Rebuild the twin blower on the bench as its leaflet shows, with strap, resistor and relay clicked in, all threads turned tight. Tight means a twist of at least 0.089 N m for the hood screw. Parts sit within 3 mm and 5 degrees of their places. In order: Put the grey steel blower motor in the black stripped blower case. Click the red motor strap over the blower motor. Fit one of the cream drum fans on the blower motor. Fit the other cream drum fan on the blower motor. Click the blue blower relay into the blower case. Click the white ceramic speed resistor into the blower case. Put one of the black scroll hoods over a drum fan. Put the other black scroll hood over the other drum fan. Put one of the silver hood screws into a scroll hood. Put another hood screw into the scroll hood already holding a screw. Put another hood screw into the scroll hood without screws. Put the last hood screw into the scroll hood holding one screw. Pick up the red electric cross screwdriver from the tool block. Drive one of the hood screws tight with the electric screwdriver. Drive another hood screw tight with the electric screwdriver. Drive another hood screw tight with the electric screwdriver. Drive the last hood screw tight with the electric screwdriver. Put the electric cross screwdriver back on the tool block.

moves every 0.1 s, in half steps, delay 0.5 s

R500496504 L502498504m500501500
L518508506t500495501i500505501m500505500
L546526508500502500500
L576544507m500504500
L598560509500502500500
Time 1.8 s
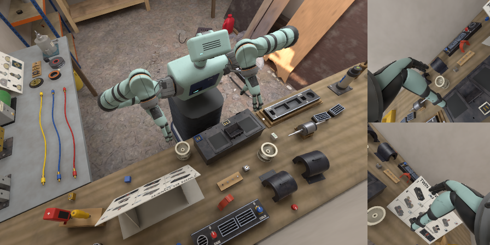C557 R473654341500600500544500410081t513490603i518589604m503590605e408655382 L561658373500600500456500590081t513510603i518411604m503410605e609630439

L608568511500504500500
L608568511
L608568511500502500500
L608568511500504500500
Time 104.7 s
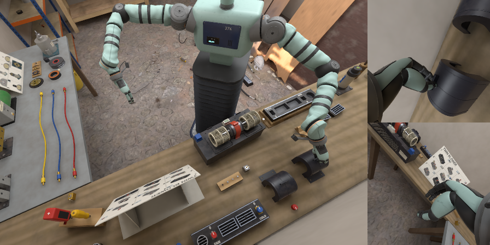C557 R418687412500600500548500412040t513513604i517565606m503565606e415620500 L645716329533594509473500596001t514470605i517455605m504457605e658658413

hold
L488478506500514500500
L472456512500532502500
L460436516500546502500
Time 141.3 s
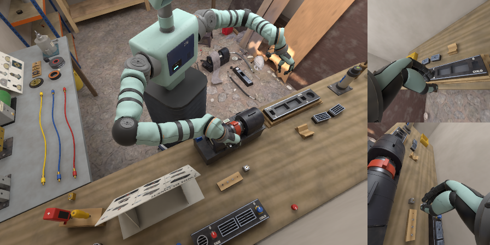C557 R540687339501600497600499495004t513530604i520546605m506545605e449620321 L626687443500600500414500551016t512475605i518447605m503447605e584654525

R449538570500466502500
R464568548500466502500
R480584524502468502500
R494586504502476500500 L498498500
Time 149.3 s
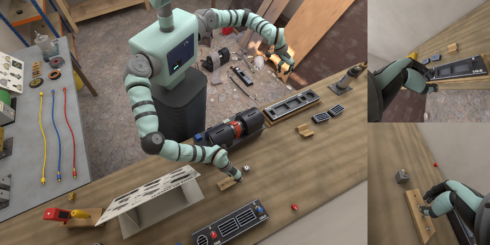C557 R547734315499600500583501444017t513525604i520554606m506554605e463652326 L626687443500600500414500551016t512475605i518447605m503447605e583654525

R500528496
R498522498
R498512500500500500500
hold
hold
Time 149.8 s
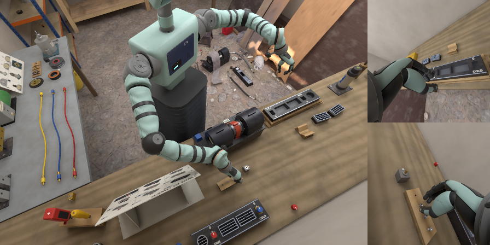C557 R547736315500600500583500444017t513525604i520554606m506554605e464653327 L626687443500600500414500551016t512475605i518447605m503447605e583654525

Rt500499501
hold
R496504502i501501500
Rt500502500i501498500m500498500
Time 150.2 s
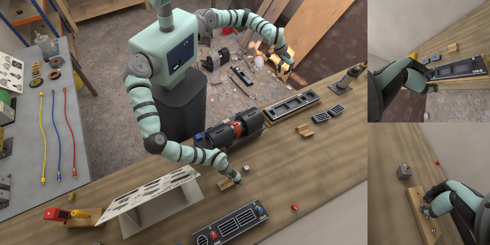C557 R548739314500600500583500444017t513525604i520554605m506554605e465656328 L626687443500600500414500551016t512475605i518447605m503447605e583653525

R496500502t500505500i500495500m500495500
R498498502
R498498500t500505500i500494500m500495500
Rt500505500i500494500m500495500
Rt500505500i500494500m500495500
R498498502t500506500i500494500m500495500
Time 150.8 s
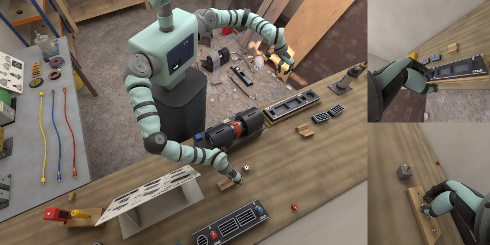C557 R547739314500600500583500444013t512527604i521553605m506552605e465656328 L626687443500600500414500551016t512475605i518447605m503447605e583654525

Rt501503499i499498499m500499500
hold
Rt501503498
hold
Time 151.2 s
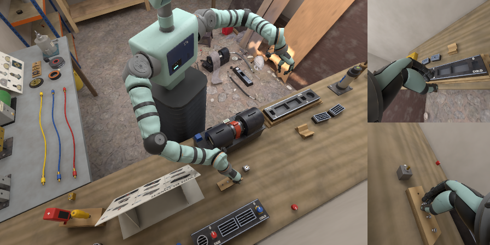C557 R547739314500600500583500444004t512530605i521546606m506546605e465656328 L626687443500600500414500551016t512475605i518447605m503447605e583654525

hold
hold
hold
R498496500
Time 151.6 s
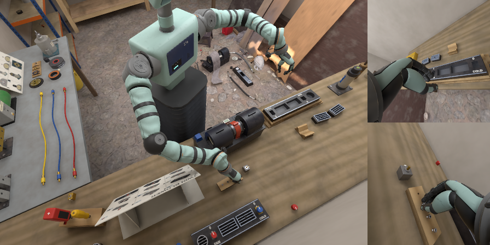C557 R547739314500600500583500444003t512531605i520546606m506546606e465656328 L626687443500600500414500551016t512475605i518447605m503447605e583654525

R498488500
R498476500
R498468500
R496468500
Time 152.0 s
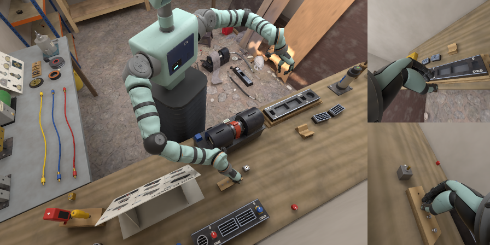C557 R547739314500600500583500444003t513531604i520546606m506546606e465656328 L626687443500600500414500551016t512475605i518447605m503447605e583654525

R498478502
hold
hold
hold
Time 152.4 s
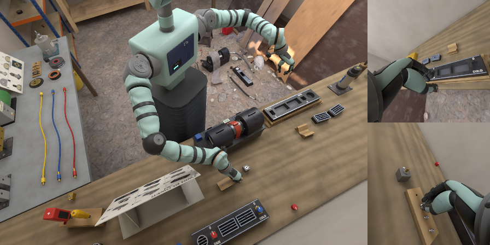C557 R547735314500600500583500444003t513531604i520546606m506546606e464653327 L626687443500600500414500551016t512475605i518447605m503447605e583654525

R494470510500492500500
R492440522500484500500
R490420530500478500500e482440482
R488408534500474500500e482428482
R488402538500472500500
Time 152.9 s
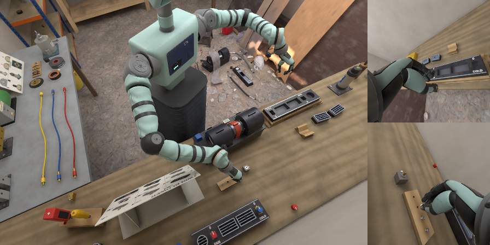C557 R547733315500600500583500444003t513531604i520546606m506546606e463652326 L626687443500600500414500551016t512475605i518447605m503447605e583654525

R490400538500470502500
R490400540500470502500
R486404544500470500500
R482416558500468500500
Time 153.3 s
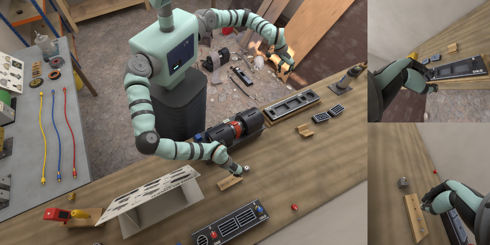C557 R546720319500600499590499455003t513531604i520546606m506546606e458640322 L626687443500600500414500551016t512475605i518447605m503447605e583654525

R479432574500466502500
R475456588500468502500
R475478598500470502500
R473492602502470502500
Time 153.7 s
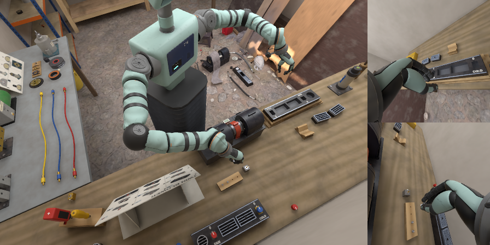C557 R544699328500600498597499476003t513531604i520546606m506546606e453625321 L626687443500600500414500551016t512475605i518447605m503447605e583654525

R473496604502470500500
R473498604500470500500e524498502
R471500602500470502500
R473506598500470502500
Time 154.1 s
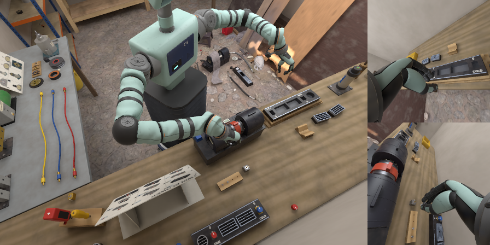C557 R541687342501600498600499497003t513531604i520546606m506546606e450620321 L626687443500600500414500551016t512475605i518447605m503447605e583654525

R475520590500470500500
R480552562500468500500
R488578532500468500500
R496584510500476500500
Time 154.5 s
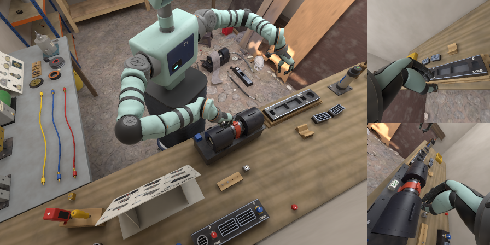C557 R535686367501600497598500521003t513531604i520546606m506546606e455619322 L626687443500600500414500551016t512475605i518447605m503447605e584654525

R500574496500484500500
R502556490
R502538490
R500526492
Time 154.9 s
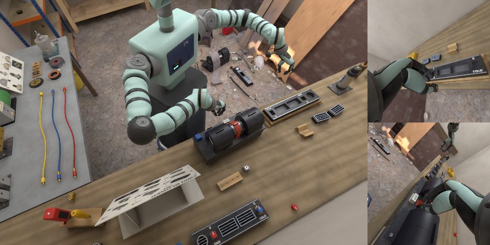C557 R531692382501600497591501541003t513531604i520546606m506546606e461625322 L626687443500600500414500551016t512475605i518447605m503447605e584654525

R500520494
R500516496
R500512496
R498506498
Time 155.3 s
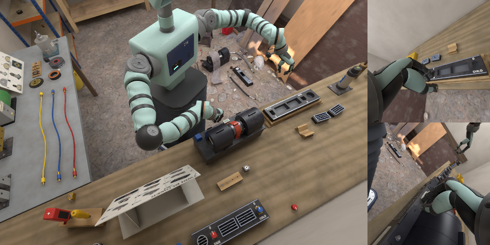C557 R532709382501600497585501553003t513531604i520546606m506546606e464636323 L626687443500600500414500551016t512475605i518447605m503447605e584654525

hold
hold
hold
hold
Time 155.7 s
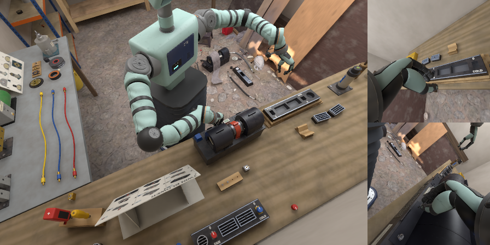C557 R532715381501600497585501552003t513531604i520546606m506546606e464640324 L626687443500600500414500551016t512475605i518447605m503447605e583654525

R496500500
R496502498
R496502498
R496500500500498500500
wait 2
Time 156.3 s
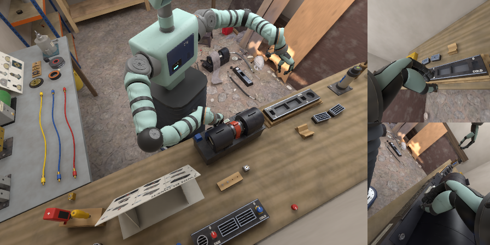C557 R532716381501600497585501552003t513531604i520546606m506546606e463641324 L626687443500600500414500551016t512475605i518447605m503447605e583654525

hold
R502496500
R506496500
hold
